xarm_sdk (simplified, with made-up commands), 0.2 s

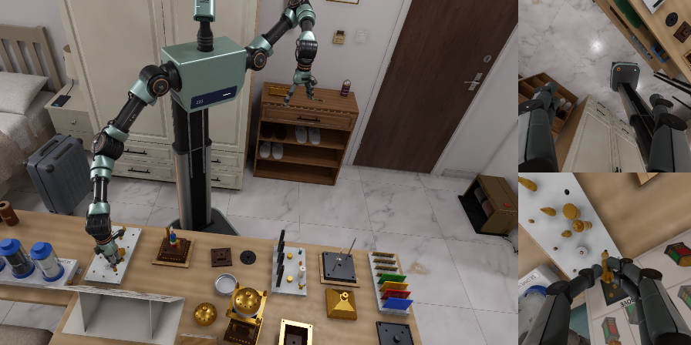R 356 -617 115, 0 0 -100, 94 35 0, 5, tips 0 -12 145, 12 10 146, -12 11 147. L 313 325 581, 0 0 -100, 0 -100 0, 126, tips 0 75 145, 12 -74 147, -12 -74 147. Base. Camera 1280 -697 1377, -56 49 -67, 59 80 9
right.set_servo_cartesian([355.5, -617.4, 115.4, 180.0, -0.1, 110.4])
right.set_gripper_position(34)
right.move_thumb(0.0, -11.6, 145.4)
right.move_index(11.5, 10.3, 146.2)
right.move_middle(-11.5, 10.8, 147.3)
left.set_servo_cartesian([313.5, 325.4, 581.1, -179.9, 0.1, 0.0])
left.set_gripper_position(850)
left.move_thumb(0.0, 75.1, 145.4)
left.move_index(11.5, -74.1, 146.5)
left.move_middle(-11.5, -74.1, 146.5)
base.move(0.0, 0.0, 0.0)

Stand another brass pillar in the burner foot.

right.set_servo_cartesian([355.1, -617.0, 119.3, 180.0, -0.2, 110.4])
right.set_gripper_position(0)
right.move_thumb(0.0, -1.2, 141.0)
right.move_index(11.5, 2.9, 143.6)
right.move_middle(-11.5, -0.2, 143.2)
left.set_servo_cartesian([313.8, 325.5, 580.9, -180.0, 0.1, 0.0])
base.move(0.0, -0.1, 0.0)
